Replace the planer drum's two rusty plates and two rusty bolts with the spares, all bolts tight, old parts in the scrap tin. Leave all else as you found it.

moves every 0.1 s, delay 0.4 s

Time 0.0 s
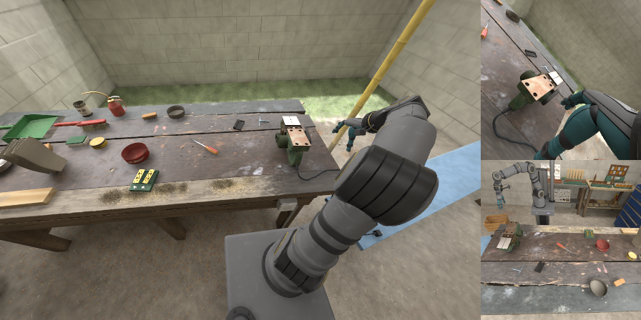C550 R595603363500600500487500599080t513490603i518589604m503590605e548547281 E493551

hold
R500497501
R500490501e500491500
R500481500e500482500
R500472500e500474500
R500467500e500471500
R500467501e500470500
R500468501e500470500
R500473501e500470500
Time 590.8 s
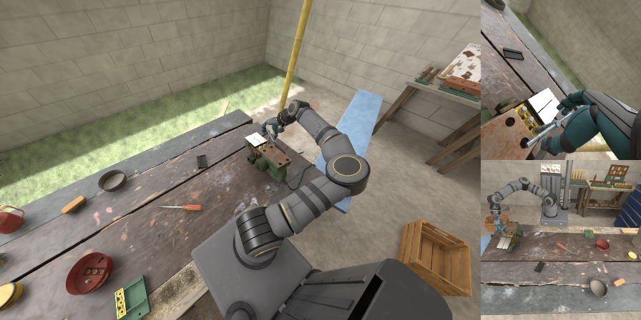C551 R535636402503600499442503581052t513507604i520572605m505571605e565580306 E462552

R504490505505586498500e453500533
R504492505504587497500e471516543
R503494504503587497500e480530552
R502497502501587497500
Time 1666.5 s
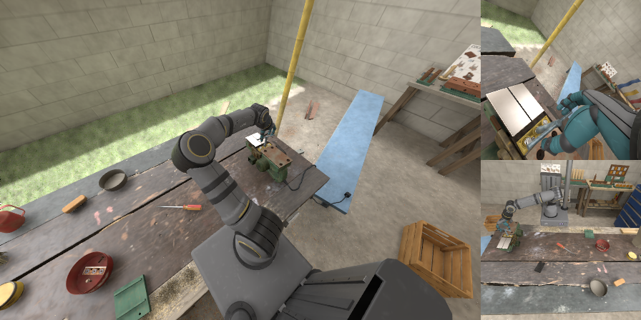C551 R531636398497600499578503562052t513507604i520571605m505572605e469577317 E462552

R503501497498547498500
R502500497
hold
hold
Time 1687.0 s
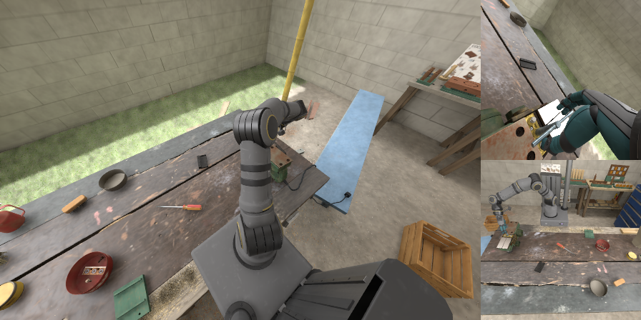C551 R530636397501600499429501570052t513507604i520571605m505572605e508560323 E462552

R501495506503582497500
R500492506503582496500
R499493506502583496500
R500496503501585496500e478590537
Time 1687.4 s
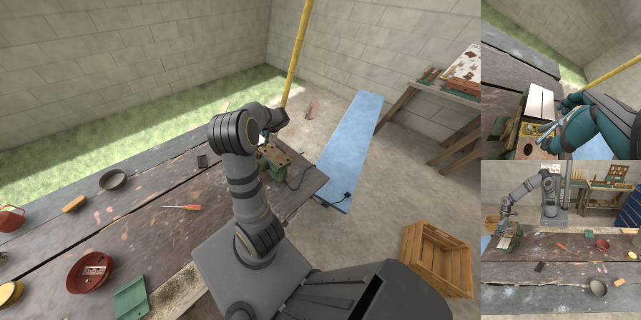C551 R530638397499600496509504599052t513507604i520571605m505572605e494556313 E462552

R501500501500587497500e510570546
R502502499499587497500
R503502498498586498500
R504501497498567498500
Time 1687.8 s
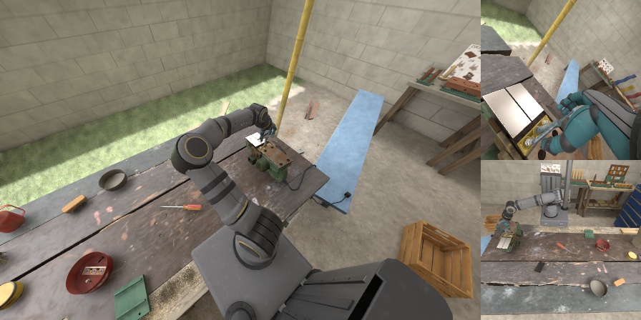C551 R531636398497600499581503559052t513507604i520571605m505572605e468579318 E462552

R503500497498541498500
R501499498498500499500e500503500
R499498500499463500500e468496478
R497495500499436500500
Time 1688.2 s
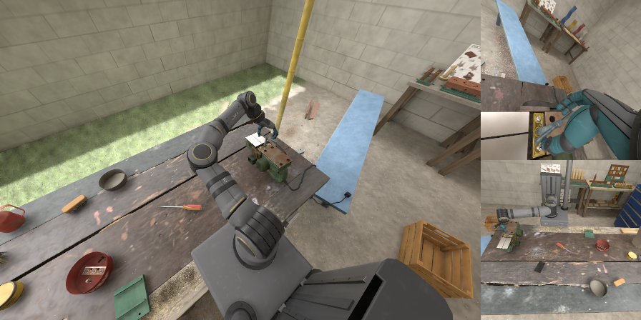C551 R531636399498600501597502474052t513507604i520571605m505572605e473597331 E462552

R497491500500422500500e449473450
R497489498500416499500e463456448
R498489497500414498500e485436450
R499490496500414498500e516414454
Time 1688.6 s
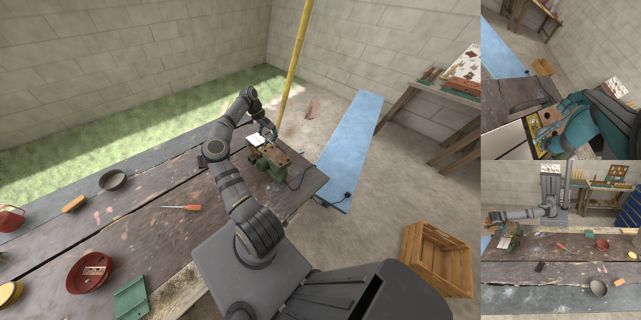C551 R532636398500600500589500454052t513507604i520571605m505572605e478598335 E462552

R500492496500414498500e552399459
R500495496501415499500e586401467
R500497496501415499500e601421478
R500495498503415500500e594452493
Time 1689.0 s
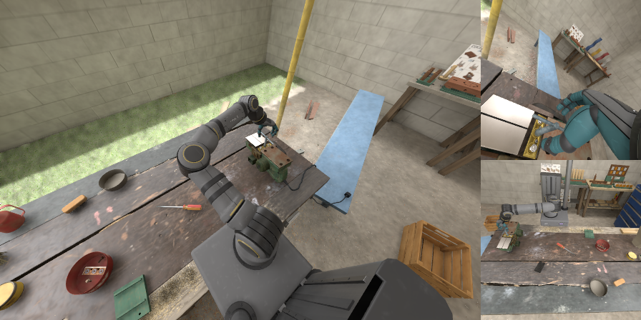C551 R531633399498600500594502534052t513507604i520571605m505572605e466587321 E462552

R500492499504414500500e574482511
R500491501504413501500e555505529
R501493500503413501500e544522543
R502496499502413502500e540534550
